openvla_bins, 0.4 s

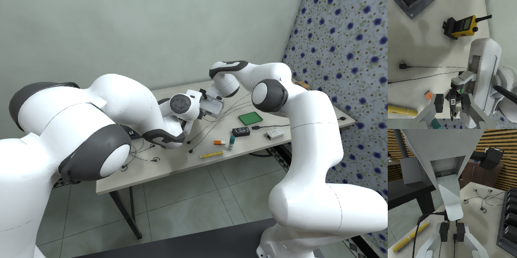R 14 -74 944, -56 68 -47, -82 -39 41, 13. L -2 -70 913, 16 5 99, 31 -95 0, 26. Camera 760, 0 -73 -68

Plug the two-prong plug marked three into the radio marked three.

128 128 128 128 128 128 0 128 128 129 127 128 128 0
